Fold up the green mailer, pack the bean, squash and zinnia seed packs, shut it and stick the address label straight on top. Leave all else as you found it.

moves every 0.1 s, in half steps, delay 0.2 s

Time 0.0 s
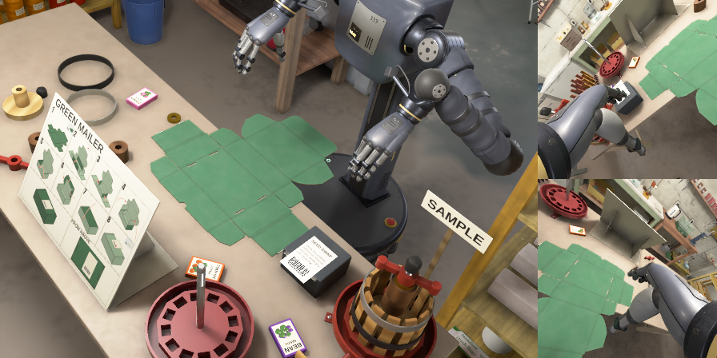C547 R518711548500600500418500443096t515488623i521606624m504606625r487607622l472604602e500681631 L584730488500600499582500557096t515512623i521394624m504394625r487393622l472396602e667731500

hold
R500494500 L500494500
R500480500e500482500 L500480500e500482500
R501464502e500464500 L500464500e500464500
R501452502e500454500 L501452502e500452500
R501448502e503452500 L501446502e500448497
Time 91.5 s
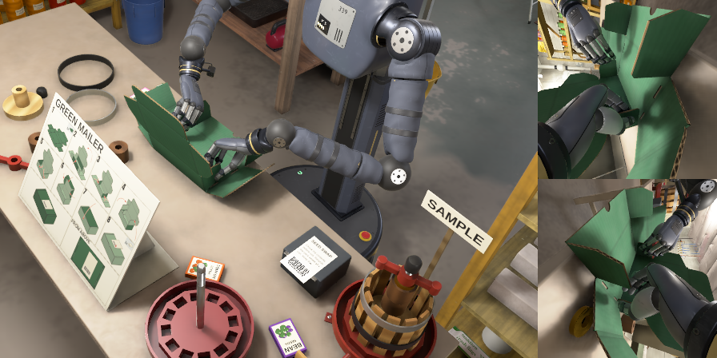C547 R465774559445571455564501423021t515529624i520565626m504565625r487565621l472567609e485740676 L494776512454578456569500428000t515458624i522446626m504447625r487447621l473447608e606757506

hold
hold
hold
hold
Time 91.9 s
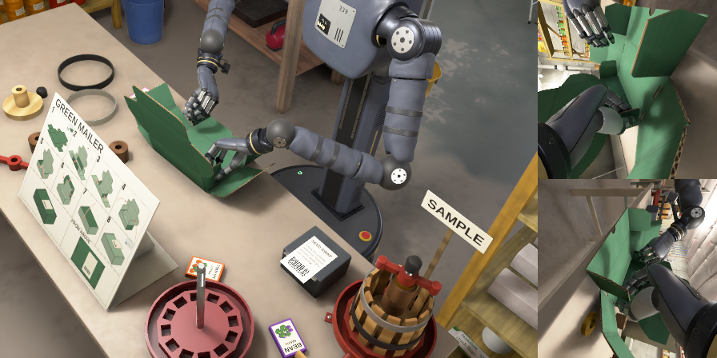C547 R472772565439562451563500422021t515529624i521565625m504565625r487565621l472567609e492739685 L494776513454578456569500428000t516458624i522446626m504447625r487448621l473447608e606757506

hold
R501500498 Lr501503499
hold
R501500498
hold
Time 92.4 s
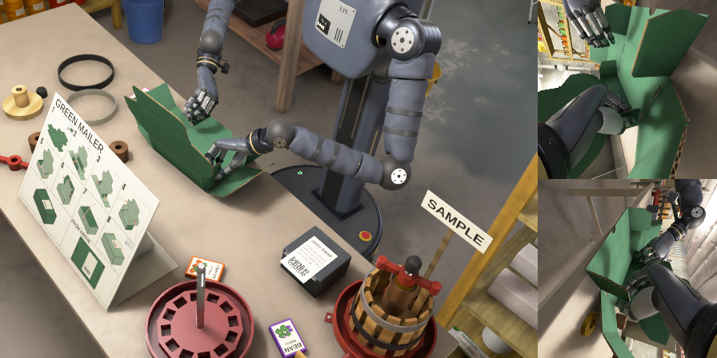C547 R472772565439562451563500422021t515529624i521565625m504565625r487565621l472567609e491739685 L494776513454578456569500428000t516458624i522446626m504447625r487447621l473447608e606757506

hold
R508502515495494506500t500502500i500498500m500498500r500498500l500498500
R518502528490488512500t501505499i500497499
R520502535488488514500t500502500i500498500
R518502531490488512500t501506498i500496499m500498499
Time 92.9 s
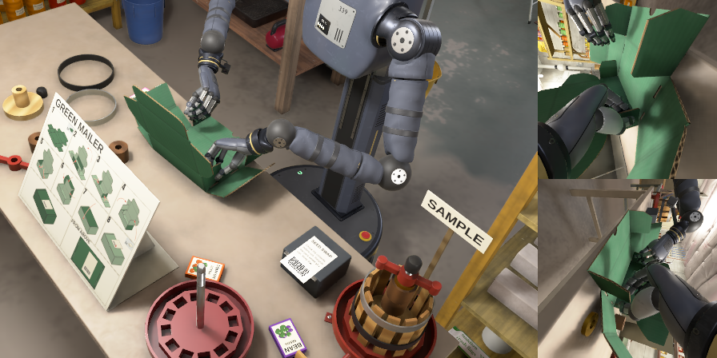C547 R473772567438558447565500424019t515530624i521564625m504564625r487564621l472566609e492738687 L494776512454578456569500428000t516458624i522446626m504447625r488447621l473447608e606757506

R511500518493492508500t500498500i500501500m500499500
R503500505t500498501i500501500
hold
R498502499500500500500t500501501i500497501m500496500r500497500l500495500
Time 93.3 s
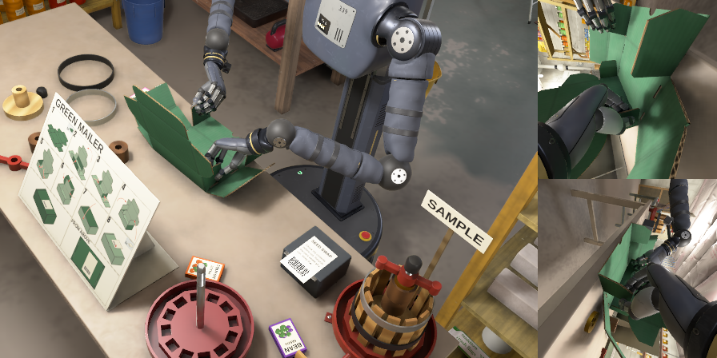C547 R476772572438550439570500429014t515533623i521562625m504562625r487563621l472565609e493730695 L494776513454577456569500428000t516458624i522446626m504447625r488447621l473447608e606757506

Rt500505500m500495500r500496500 Li498521490
Rt500506500i500495500m500495500r500496500l500495500
Rt500505500i500493500m500495500r500496500l500494500
Rt500505500i500494500m500495500r500496500l500495500 Lt505473487i500519491
Rt500505500i500494500m500495500r500496500l500494500
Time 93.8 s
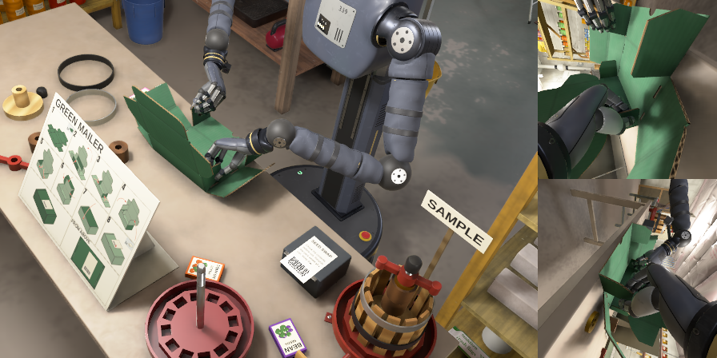C547 R476772572438550439570500429009t515535624i521559626m504558625r487560621l472561609e493730695 L494776513454578456569500428000t515458624i519446626m504447625r488447621l473447608e606757506

Rt500505500i500495499m500496500r500496500
Rt500506498i499495498m500499499r500492500l501494500 Li497521490
Rt502518492i499490495m500496497
Rt503528486i498485493m501493496
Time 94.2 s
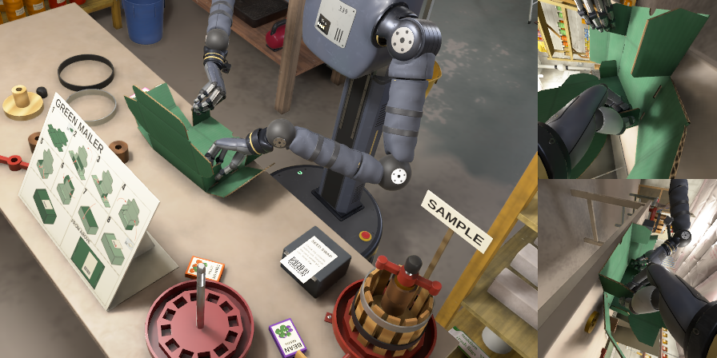C547 R476772572438550439570500429000t515538625i521554626m504553626r487555621l472554609e493730695 L494776512454577456569500428000t516459624i523446626m504447625r488448621l473447608e606757506

Rt504529485i499483492m501492496
Ri499482492m501491496r500499500
R500500497505500494500
R499500492516502485500
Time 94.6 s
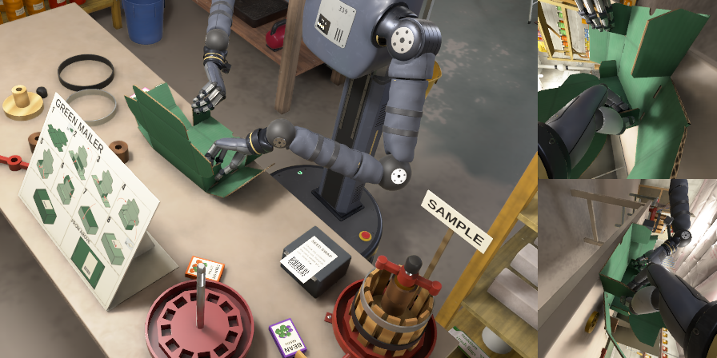C547 R476772572438550439570500429000t515541624i518553625m504553625r487548621l473550609e493730695 L494776513454577456569500428000t516459624i522446626m504447625r488448621l473447608e607757506

R496500489522504477500t502527486m500491495 L500506500501502498500
R495504490525504474500 L500506500501504498500
R492506491526504472500 L500506500498504499500
R491506489526504472500 L502506501498504499500
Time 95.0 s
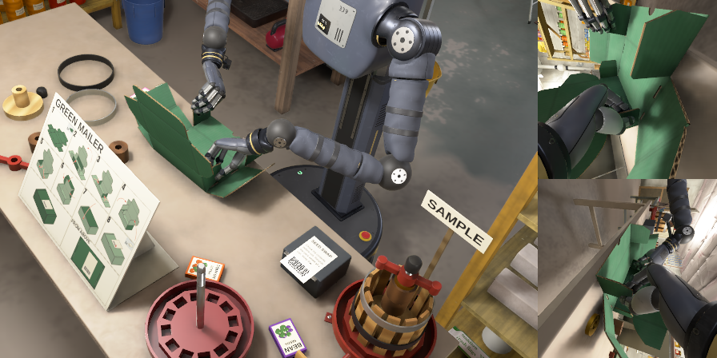C547 R476771571443561445569500428000t516541624i524552625m505553625r487548621l473549609e489730692 L494776513454578457569500428000t516459624i522446626m504447625r488448621l473447608e606757506

R489508488528504471500 L502506501501504498500
R489510488529504469500t504529486i496485493m500492497 L499506502501504498500
R489510488526502472500
R492512491522502477500 L499506502501502498500
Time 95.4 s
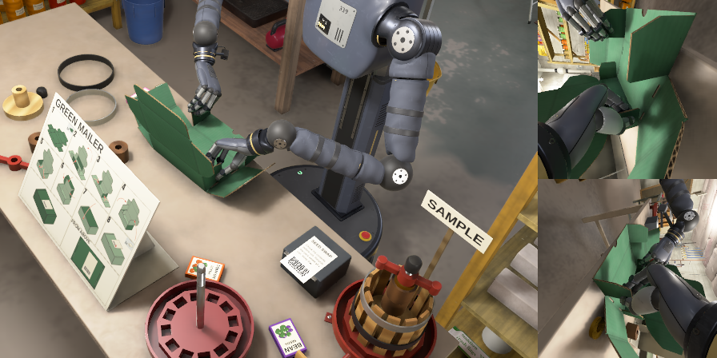C547 R475771569455579459568500426000t515540624i524551625m504553624r487548621l473549609e482730684 L494776513453577457567500426000t516459624i522446626m504447625r488448621l473447608e607756505

R492514493518502482500 L500504503501504498500
R491514495517502480500
R493514496514502483500t506529486i493485493
hold
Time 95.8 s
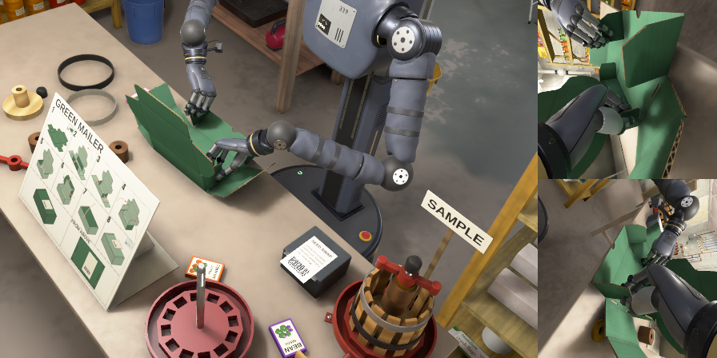C547 R474771567468590471567500425000t514540624i526550625m503553624r487548621l473549609e478731675 L494776513452578458566500425000t516459624i522446626m504447625r488448621l473447608e607756504

hold
R489516498511494491500
R480516493517490483500t508529486m502490496
R476516488521492479500
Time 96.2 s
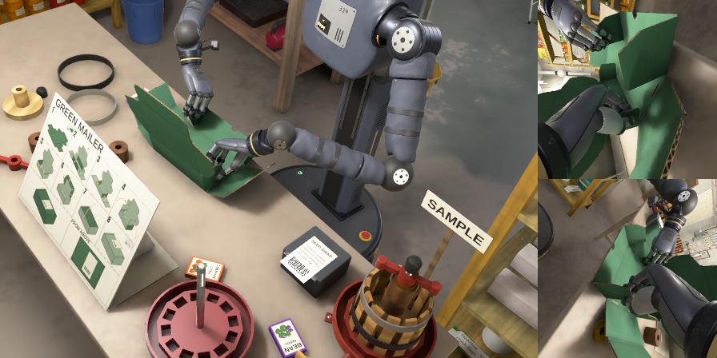C547 R474771567473593476566500425000t513540623i522551625m503554624r487548621l473549609e477731672 L494776513452578459565500424000t516459624i522446626m504447625r488448621l473447608e607756504

R479518485525498477500 Li498522489r500501500
R480520483525500477500
R482522484522500477500
R483524486522500477500
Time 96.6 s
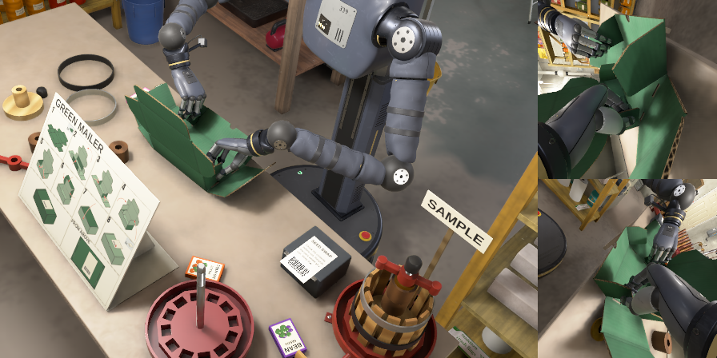C547 R471771565488598488570500429000t514541623i522552626m505553624r487548621l473549609e473732662 L495776513452578459565500424000t516459624i521446626m504447625r488448621l473447608e607756504

R483526486524500478500
R483528486525500477500
R485530487525500477500t508528486i498483491m500491496
R485532490524500478500
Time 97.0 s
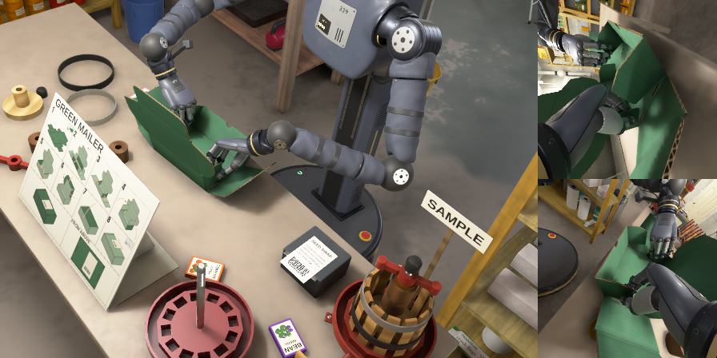C547 R468773561504600503570500428000t514541623i522552626m505554625r487548621l473549609e470732649 L495776513452578459565500424000t515459624i520446626m504447625r488448621l473447608e607756504

R487534491521500481500
R491532492515500486500t509528486i501484493
R495530496509500492500
R497526500505498497500
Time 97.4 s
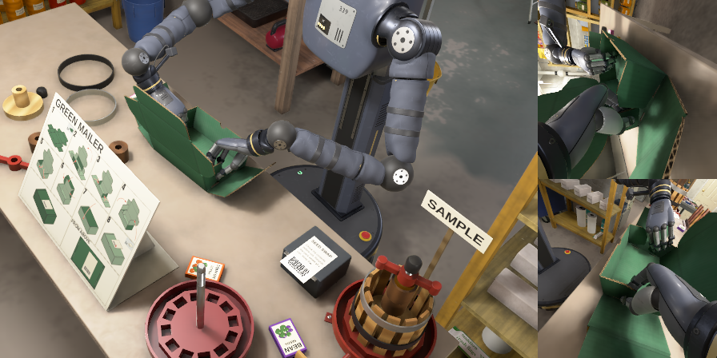C547 R465777559520596520570500428000t514541623i518552625m505554625r487548621l473549609e470731635 L494776513452578459565500424000t515458624i520446626m504447625r488448621l473447608e607756504

R499522502
R502518501501500498500m500489494r501497499
L497506500
hold
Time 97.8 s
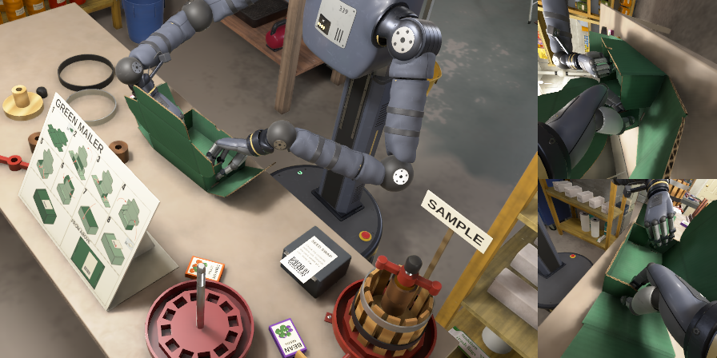C547 R464780558524594524570500429000t514541623i517553625m505554626r487547621l473549609e470731630 L495776513452578459565500424000t515458624i520446626m504447625r488448621l473447608e607755504

hold
hold
Le501488480
Le501468459
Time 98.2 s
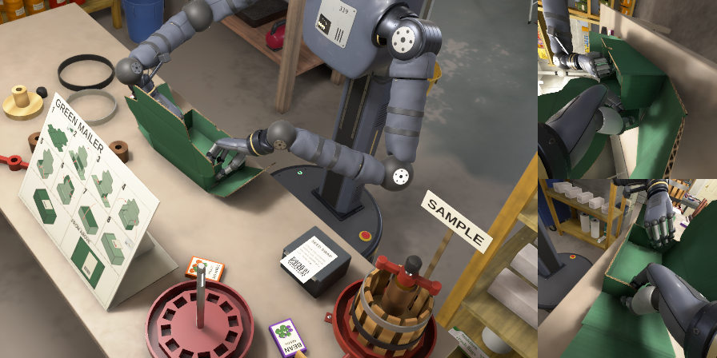C547 R465780558525594524570499429000t514541623i517552625m505554626r488546621l473549609e470731629 L494776513452578459565500424000t515458624i520446626m504447625r488448621l473447608e607756504

L498504499e500458450
Lt504473487r500502499e499454452
Le497454455
Le496460462
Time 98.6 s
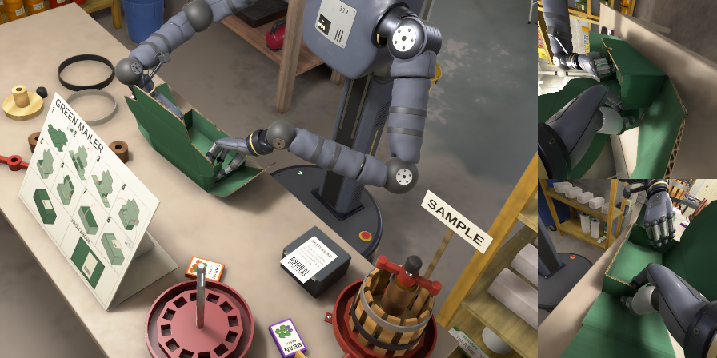C547 R465780558525594524570500429000t514541623i517552625m505554626r488546621l473549609e470731629 L494776513452578459565500424000t515458624i520446626m504447625r488448621l473447608e607750497

hold
hold
L498506499499500502500
L500512500489492507500
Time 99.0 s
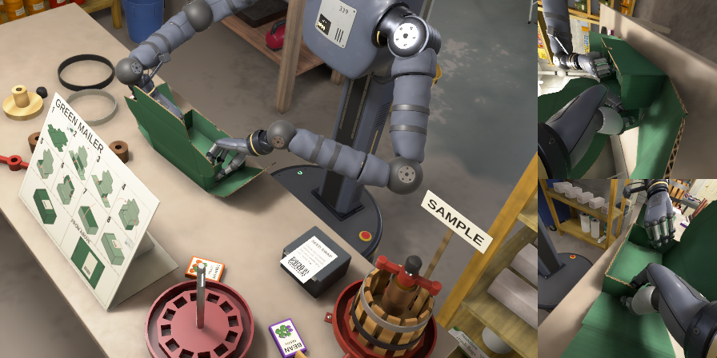C547 R465780558525594524570500429000t514541623i517552625m505554626r488546621l473549609e470731629 L494776513452578459565500424000t515459624i520446626m504447625r487449621l473447608e606743490

L503518500482486511500
L504524501479490516500
Rt510527487i502483492m500488493r500499500 L503526500479496516500
L503528500481498513500
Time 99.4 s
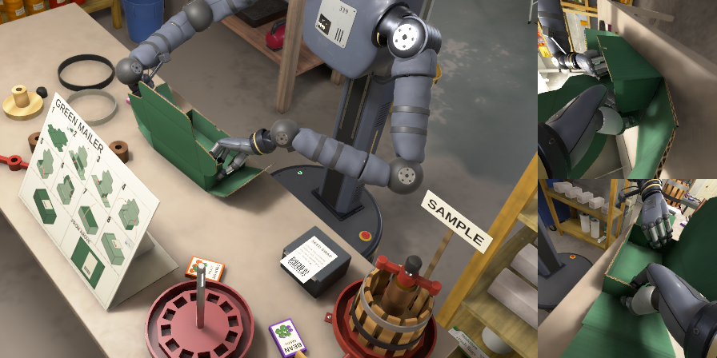C547 R465780558525594524570499429000t514541623i517553625m505554626r488546621l473549609e470731629 L495777514450570450569498428000t515459624i520446626m504447625r487448621l473447608e608746493

Rt507521491i500486494m500491495r499500500 L501526498487498510500
R499516504502500501500t500508497i495496498m501497499r500501500 L503524497
Rt497500500i494501500m501501501r500502500l500501500 L502526494496500499500t504471485i500517492r501504499
Rt498498500i498502500m501503500r500503500l500503500
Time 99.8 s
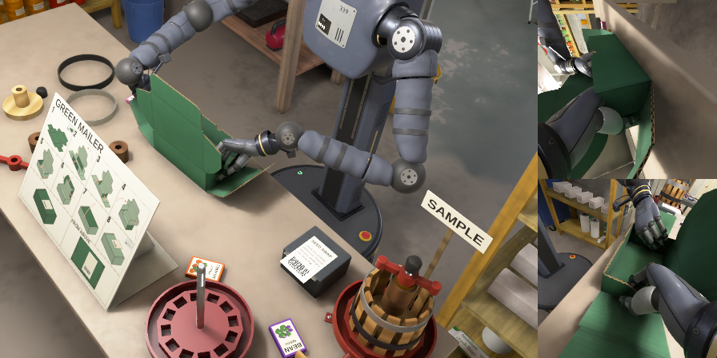C547 R465780558525594524570500429000t516541624i521552625m503554625r488545621l473549609e470731629 L495778514444560443570498429000t515459624i520447626m504447625r487448621l473447608e613752499

Rt499497500i499503500m501504500r500504500l500504500 L502524494
Rt499497499i499504499m500506500l500505500
Rt500494500i501506500m500507501r500515502l500510500
Rt500493501m499507501r499515502
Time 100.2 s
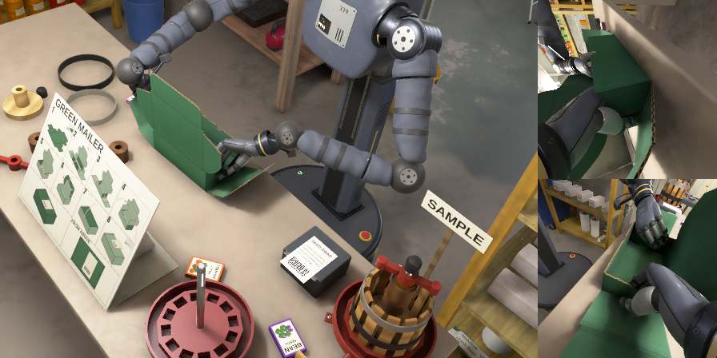C547 R464781558524594524570500429002t515538623i518555625m505555625r488547619l473553609e470731630 L495778514445561443570497429000t514458624i517446625m504447625r488448622l473447608e612751498

R500504500500500500500t500489502i501505501m499510502r499521503l500508500
R500468503495500506500t500485502i502506501m499513502r500517502l500507500
R498428506485502514500t500486501i502505500m500509500r500516502l500506500
R487404510483502517500t500489500i502510500m500507500r500510500l500509500
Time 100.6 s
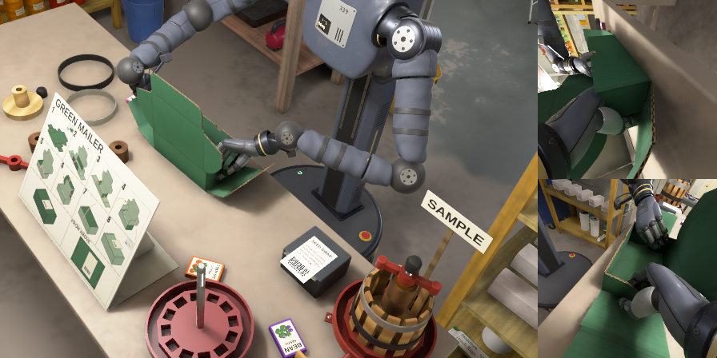C547 R465780558523595523570500429015t515533624i519561625m504564625r488563621l473563609e470731630 L495778514445561444570497429000t514458624i517446625m504447625r488448622l473447608e612751498

R479404516484502515500t500499500i501504500m500500499r500500501l500505500
R465418523484502515500t500497500i501508500m500504500r500502500l500508500
R453436533484506513500t500499500r500501500
R445466542482516503500i500504500m500503500r500502500
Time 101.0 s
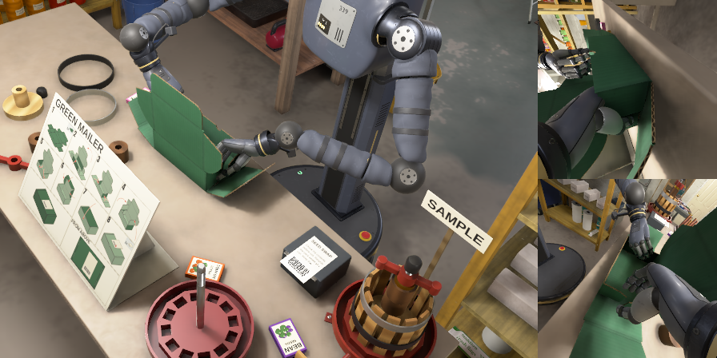C547 R461760561511599510569500428034t515521624i521570626m504571625r488573622l473571609e467726640 L495778514445561444570497429000t514458624i517446625m504446625r488448622l473447608e612751498

R440494549481524497500e507496569
R437512552481526494500e513500571
R436518553480528493500
R436522553480528493500
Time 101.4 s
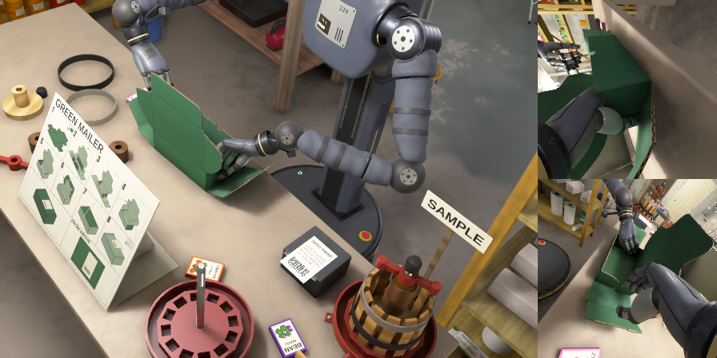C547 R449754570508600496559492420039t515520624i521574626m504574625r488575622l473576609e466723653 L495778514445561443570497429000t514458624i517446625m504446625r488448622l473447608e612751498

R436522553481528494500
R436522553481528494500
R441520550484526494500
R464512530490516497500
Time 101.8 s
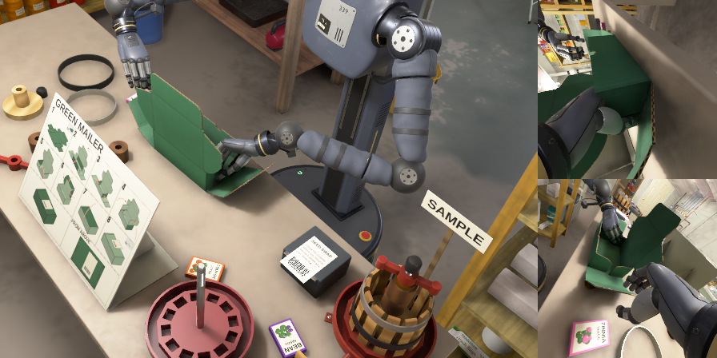C547 R436758582510597478540476412039t515520624i521574626m504574625r488575622l473576609e471725667 L495778514445561443570497429000t514458624i517446625m504446625r488448622l473447608e612751498

R485506508
R497502497
hold
hold
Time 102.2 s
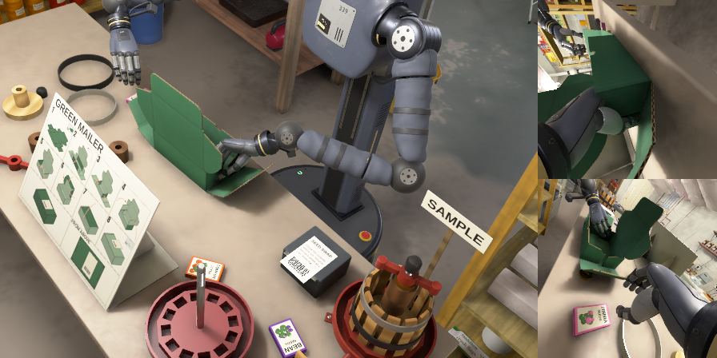C547 R429759587510595471531469410039t515520624i521574626m504574625r488575622l473576609e473726672 L495778514445561443570497429000t514458624i517446625m504446625r488448622l473447608e612751498

hold
R498502496
hold
R498504496
hold
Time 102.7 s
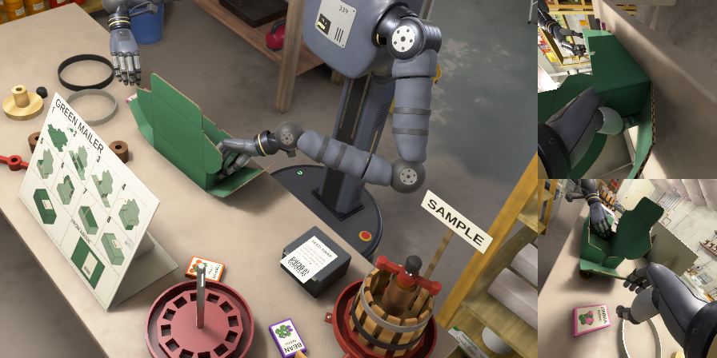C547 R429759587510595471531469410039t515520624i521574626m504574625r488575622l473576609e473726672 L495778514445561443570497429000t514458624i517446625m504446625r488448622l473447608e612751498

hold
hold
R517530486497502497500
R535556475493504496500
R545546460494500498500
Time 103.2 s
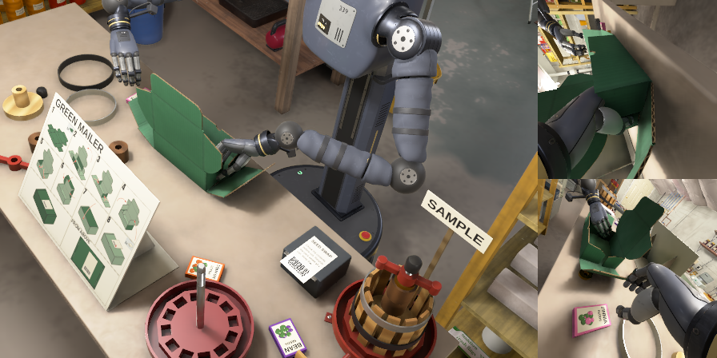C547 R429760587510595471531469410039t515520624i521574626m504574625r488575622l473576609e473726671 L495778514445561443570497429000t514458624i517446625m504446625r488448622l473447608e612751498

R544514448497494500500e503512490
R545484441496486505500
R544464440492480509500
R541458440485476508500
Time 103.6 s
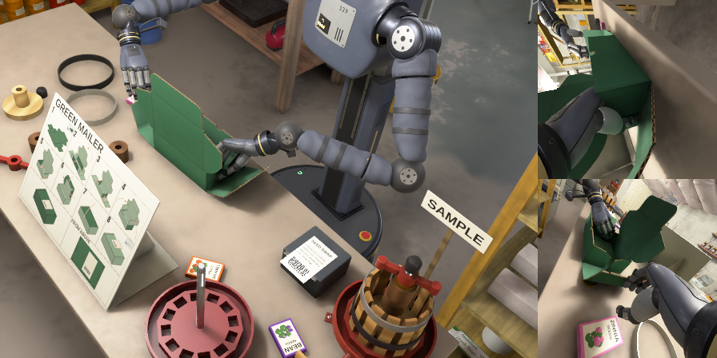C547 R438767579511594467531465412039t515520624i521573625m504574625r488575622l473576609e476731671 L495778514445561443570497429000t514458624i517446625m504447625r488448622l473447608e612751498

R537464442482476506500
R528476453483480501500
R521488466484482500500
R516494472486484498500
